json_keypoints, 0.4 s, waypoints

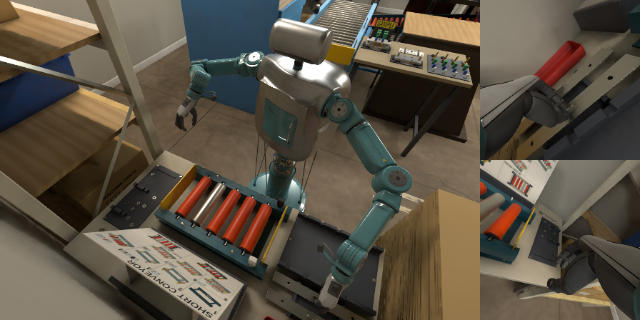R 479 -243 235, -1 -1 -100, 100 -1 -1, 34, tips 15 23 124, 21 71 125, 4 72 125. L 514 598 30, 0 0 -100, -93 -37 0, 1, tips 15 -37 124, 21 -53 125, 5 -54 125. Base. Camera 831 527 941, -43 -49 -76, -76 65 1
{"right": {"points": [480.0, -242.2, 354.6, 451.9, -242.7, 234.9, 505.5, -243.0, 234.3], "thumb": [14.6, 22.7, 123.9], "index": [20.9, 71.2, 125.3], "middle": [4.1, 71.6, 125.3]}, "left": {"points": [513.2, 597.7, 150.3, 503.9, 594.2, 30.2, 523.5, 602.0, 30.3], "thumb": [15.3, -37.4, 124.1], "index": [21.2, -53.3, 125.0], "middle": [4.6, -53.7, 125.1]}, "base": [0.0, 0.0, 0.000]}

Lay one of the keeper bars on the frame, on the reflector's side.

{"right": {"points": [479.8, -242.4, 354.7, 451.5, -242.8, 235.0, 505.6, -243.1, 234.4], "thumb": [14.8, 21.8, 124.1], "middle": [3.6, 71.4, 125.4]}, "left": {"points": [519.5, 583.6, 218.9, 510.9, 580.2, 98.8, 529.5, 587.7, 98.9], "thumb": [17.1, -53.2, 118.5], "index": [20.3, -43.3, 120.8], "middle": [4.8, -48.3, 122.4]}, "base": [0.0, 0.1, 0.000]}
